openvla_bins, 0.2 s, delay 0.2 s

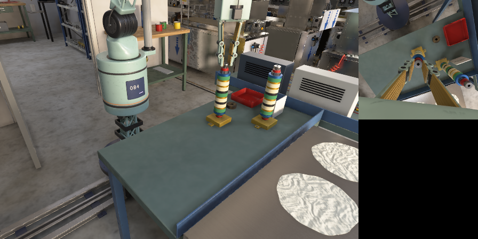R 200 -257 1003, -2 85 52, 98 -9 18, 29. Camera 609, 2 -85 -52

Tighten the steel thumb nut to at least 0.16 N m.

129 128 128 127 182 161 29
